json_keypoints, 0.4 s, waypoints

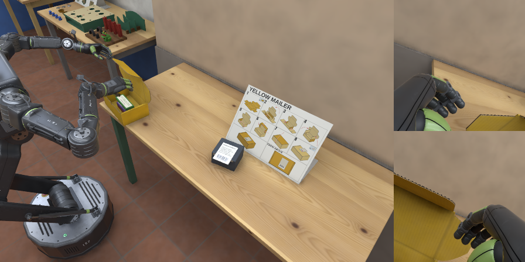R 478 -169 1036, 45 30 -84, 88 -1 47, 42, tips 15 18 125, 21 75 125, 4 75 126, -13 76 121, -27 78 109. L 572 218 1027, 21 -90 -38, -97 -22 0, 41, tips 15 -19 124, 21 -75 125, 4 -75 125, -12 -76 122, -27 -78 110. Base. Camera 65 -1256 1808, 46 56 -69, 78 -63 0
{"right": {"points": [423.6, -204.8, 1136.2, 450.9, -168.5, 1020.9, 505.4, -169.3, 1050.2], "thumb": [14.6, 18.2, 124.6], "index": [20.9, 75.1, 125.2], "middle": [4.1, 75.1, 125.5], "ring": [-12.7, 75.9, 121.3], "little": [-27.3, 77.8, 109.1]}, "left": {"points": [547.3, 326.0, 1072.1, 542.4, 210.9, 1026.7, 602.0, 224.5, 1026.8], "thumb": [15.1, -18.9, 124.0], "index": [20.7, -74.8, 124.9], "middle": [3.9, -75.1, 125.0], "ring": [-12.4, -75.7, 121.8], "little": [-27.0, -77.7, 109.6]}, "base": [0.0, 0.0, 0.000]}

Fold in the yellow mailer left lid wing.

{"right": {"points": [464.0, -310.8, 1115.1, 474.9, -229.8, 1022.0, 533.3, -241.0, 1039.7], "thumb": [14.7, 18.0, 124.6], "index": [20.9, 75.2, 125.2], "middle": [4.3, 75.1, 125.7], "ring": [-12.7, 76.0, 121.3], "little": [-27.4, 77.9, 109.1]}, "left": {"points": [547.2, 325.6, 1072.2, 542.3, 210.4, 1026.7, 602.0, 224.1, 1026.9], "thumb": [15.2, -18.6, 124.0], "middle": [3.9, -75.3, 125.1], "ring": [-12.4, -75.2, 121.8], "little": [-27.1, -77.8, 109.6]}, "base": [0.1, -0.1, 0.000]}
